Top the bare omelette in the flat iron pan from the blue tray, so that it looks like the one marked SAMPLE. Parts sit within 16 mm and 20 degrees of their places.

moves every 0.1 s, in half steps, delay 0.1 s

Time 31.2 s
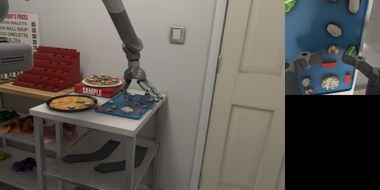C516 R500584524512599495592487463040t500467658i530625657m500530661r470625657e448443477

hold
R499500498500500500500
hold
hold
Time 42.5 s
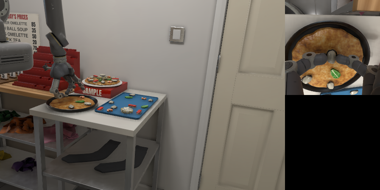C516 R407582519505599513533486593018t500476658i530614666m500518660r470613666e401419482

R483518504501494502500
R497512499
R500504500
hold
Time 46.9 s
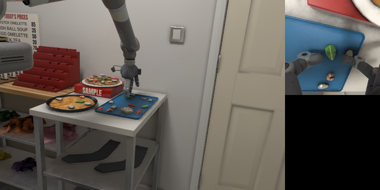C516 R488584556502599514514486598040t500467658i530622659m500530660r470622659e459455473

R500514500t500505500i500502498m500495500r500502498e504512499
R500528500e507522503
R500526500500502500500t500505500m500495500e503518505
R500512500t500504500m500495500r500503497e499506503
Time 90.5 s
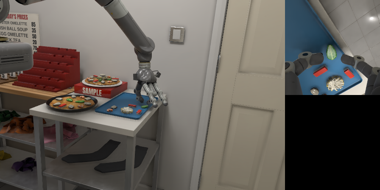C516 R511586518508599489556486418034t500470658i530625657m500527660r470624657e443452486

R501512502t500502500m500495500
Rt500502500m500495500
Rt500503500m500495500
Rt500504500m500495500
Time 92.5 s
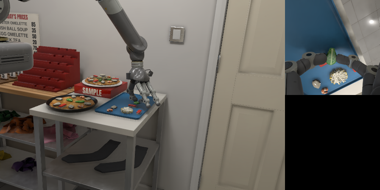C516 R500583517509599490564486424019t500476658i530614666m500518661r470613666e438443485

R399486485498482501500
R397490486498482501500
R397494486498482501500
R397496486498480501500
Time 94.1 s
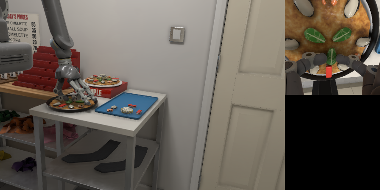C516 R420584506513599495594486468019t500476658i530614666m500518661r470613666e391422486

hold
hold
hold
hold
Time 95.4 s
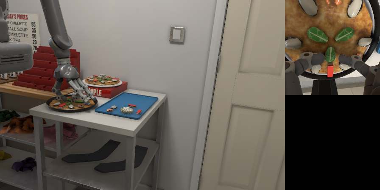C516 R419584506514599496594486470029t500471658i530616665m500524661r470615665e391421485

R564486484499512503500i500505496r500504496
R577490482499512503500i500506495r500504496
R586494481501514502500m500500499
R589498479501514502500i500505496r500505496
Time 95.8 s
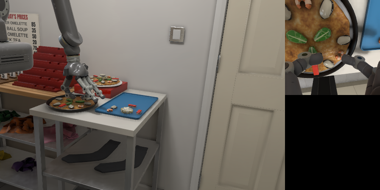C516 R433580503512599495591487461039t500467658i530620661m500530661r470620661e402418482

R589502479501514502500
R589506479501512502500r500504496
R588510480501512502500r500502498
R580516480501514502500r500501499
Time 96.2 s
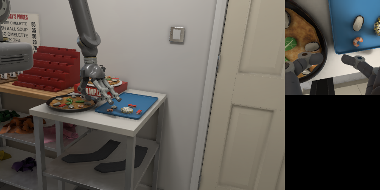C516 R453580499510599494587489452039t500468658i530623658m500530660r470624658e418420478

R568518484501514502500
R550514489502510499500
R531510492502506499500
R515504497502504499500
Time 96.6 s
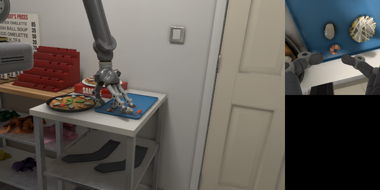C516 R468584495508600494582490444039t500468658i530623658m500530660r470625657e430424476

hold
hold
R497500499
hold
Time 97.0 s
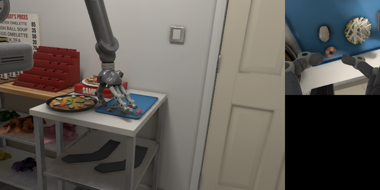C516 R470584495508600495581491442039t500468658i530623658m500530660r470625657e432425475

hold
R501514502500492500500t500506500m500495500
R501528502500486500500
R501524502
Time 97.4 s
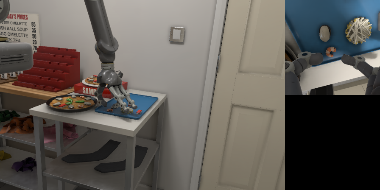C516 R470585495508600495582491444038t500468658i530623658m500529660r470625657e432426476

R500512500500498500500t500503499m500495500
R500504500t500502500m500495500
Rt500502500m500495500
Rt500503500m500495500
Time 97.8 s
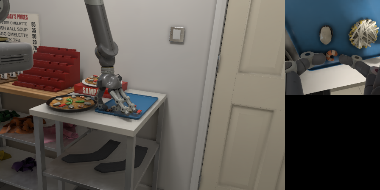C516 R470589495508600495584490447027t500473658i530623658m500524660r470625657e434429477

R500500500t500504499m500495500
Rt500504499m500495500
Rt500500499i500501499m500499499r500499501
Ri500499501m500498498r500495504
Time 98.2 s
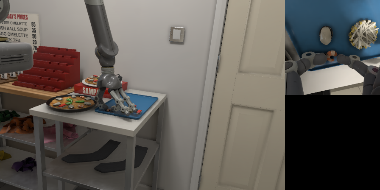C516 R470589495508600495584490447021t500475658i530623658m500519660r470625657e434429477

Ri500497502r500494505
Rt500502500i500497503m500497499r500493506
Ri500497502r500493505
Ri500495504r500494504
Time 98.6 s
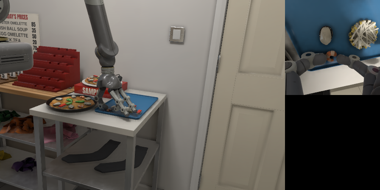C516 R470589495508600495584491447021t500475657i530620661m500519660r470620661e434429477

R498496501r500496503
R497490502500498500500i500495504
R488484503500492500500
R476480504500484500500
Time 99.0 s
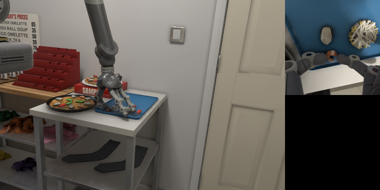C516 R470588495508600495585491447020t500476658i530616664m500519660r470614665e433428477

R457476507500474500500
R439476514500468500500
R426480515498466501500
R417482516498466501500
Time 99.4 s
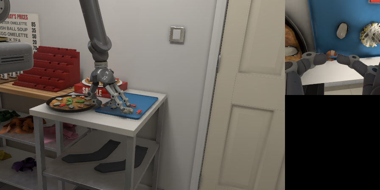C516 R462584497509600497592491461020t500476658i530614666m500519660r470614666e427422476

R416486517500466500500
R413490517500466500500
R414492519500466500500
R414496519500466500500
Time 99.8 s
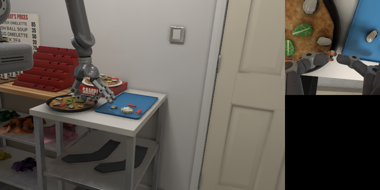C516 R442580501510600499599490490020t500476658i530614666m500519660r470614666e415417477

R414500519498466501500
R415502516498466501500
R416504517501466502500
R416508517501466502500
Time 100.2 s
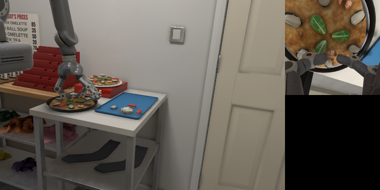C516 R423580505510600501598490517020t500476658i530614666m500519660r470614666e402416480

R423512515500466500500
R434516513500466500500
R452520510500472500500
R470520505500480500500
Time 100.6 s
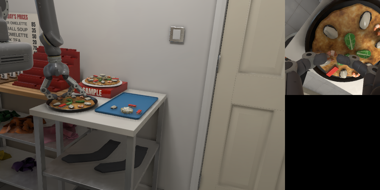C516 R406582509509600504590490542020t500476658i530614666m500519660r470614666e390418482

R485516503501490502500
R497510502
R503506501500500500500
hold
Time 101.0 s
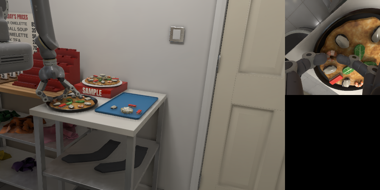C516 R401586510508600505586490550020t500476658i530614666m500519660r470614666e388421485

hold
hold
R499500498t500501500r500499500
R497502499m500499500r500499500
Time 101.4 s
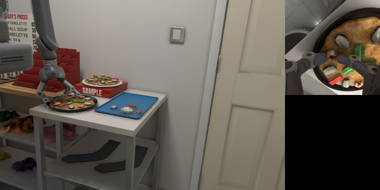C516 R401586510509600505586490550020t500476658i530614666m500519660r470614666e388421485

Rt500499500m500501500r500501500
R500496500t500498500m500503500r500501500
R500488500t500496500m500504500
R500480500i500504497m500506500r500503497
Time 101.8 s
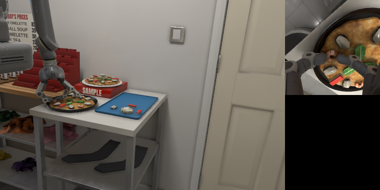C516 R401586510509600505586490550021t500475658i530614666m500519660r470615665e387421485

R500474500i500507494r500507494
R500470500i500509493r500509493e512476475
R502470499i500507494r500507494e512476475
R502472499i500505496r500504496
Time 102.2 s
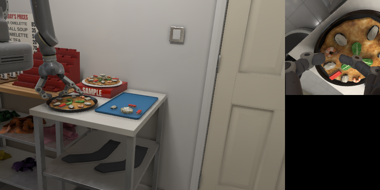C516 R401581510509599505586490550029t500472658i530618663m500525660r470618662e388416481

R498476501i500502498
R500482500i500503497r500503497
R500490500r500503497
Ri500503497r500503497
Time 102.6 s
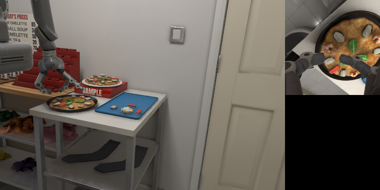C516 R401575510509599505586490550031t500472658i530622659m500525660r470619662e389412477

hold
Ri500504496r500503497
Rm500501500r500505495
Rt500493507m500508507r500506495
Rt500475518m500528518
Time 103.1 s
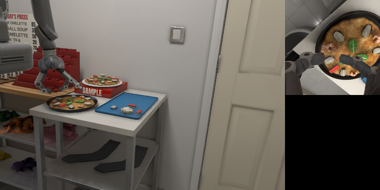C516 R401575509509600505586490550031t500471658i530622659m500525660r470616664e389412476

Rt500451520m500550519r500504496
Rt500446512m500555510r500505496
Rt500457502m500539501r500505496
Rt500479497m500520497r500503497
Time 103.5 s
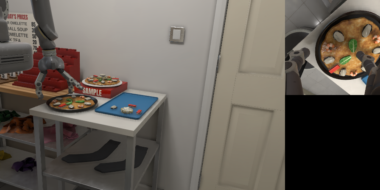C516 R401575510509600505586490550131t500424680i530622659m500578680r470619662e389412476

Rt500490497r500504496
hold
R503498501t500501499i500503497m500496500
R513500498500498500500t500510499m500488500
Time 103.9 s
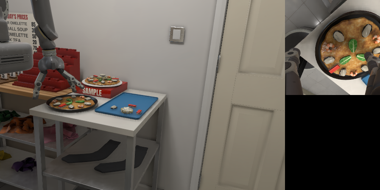C516 R401575509509600505586490550152t500409676i530622659m500590678r470623658e389412476

R528500496498496501500t500511500m500488500
R548500492499494503500t500511499m500489499
R568500491499492503500t500508500m500489500
R584500490498492504500t500507500m500488500
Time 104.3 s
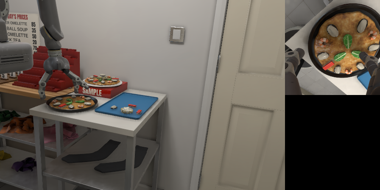C516 R409575508507600505584491554131t500421676i530621660m500576678r470624657e396412476

R595500488498492504500t500506500m500488500
R599500487499492503500t500506500m500488500
R599500487498492501500t500507499m500488500
R598498488498492501500t500508499m500488500
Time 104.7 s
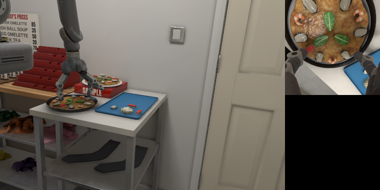C516 R427575506505600504581494558113t500427676i530621660m500563678r470624657e415413472

R598500488498494501500t500509499m500488500
R599500487499494503500t500509500m500490500
R599502487499492503500t500509500m500495500
R599502487498492501500t500510500m500496500e570522461
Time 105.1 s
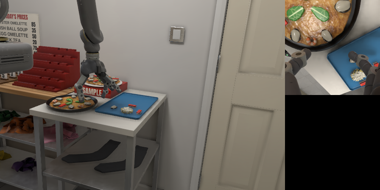C516 R449575503503600503577496563090t500436676i530621660m500549678r470624657e432415464

R598504488498492501500t500510500
R598508488498492501500t500510500
R595512488498492501500t500499500m500498500
R587516490498492501500t500499500i500501499m500495500r500496503
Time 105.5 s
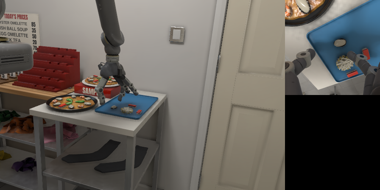C516 R474576500501600501573498569075t500448676i530621660m500546678r470624657e447421456

R575518491498494501500t500503500i500504497m500499500r500501500
R553516494498494501500t500503500i500503497m500498500r500500501
R534510497t500505500i500501499m500498500r500497503
R518504498t500501500i500502498m500502500r500501500
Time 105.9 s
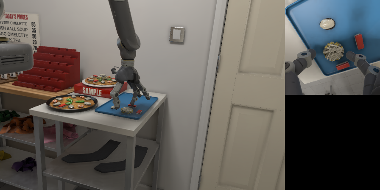C516 R488580498499600500569500572072t500448676i530622659m500543678r470624657e457429452

Rt500504500
Rt500503500
R498500501500498500500
hold
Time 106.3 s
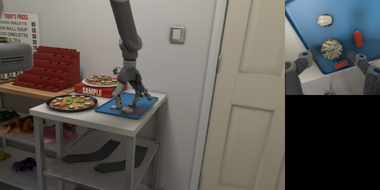C516 R490580498500600500569500572071t500451676i530624657m500545678r470623658e458430452

hold
R499514498t500504500m500496500r500501499
R499528498t500505500m500495500
R500524500t500505500
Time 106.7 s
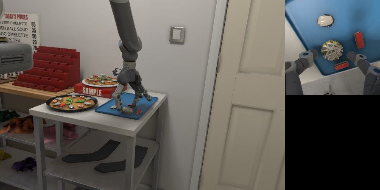C516 R490581498500600500568500573069t500452676i530624657m500545678r470624658e459431452

R501512502t500505500m500495500
R498504501t500505500m500495500
Rt500505500m500495500
Rt500505500m500495500
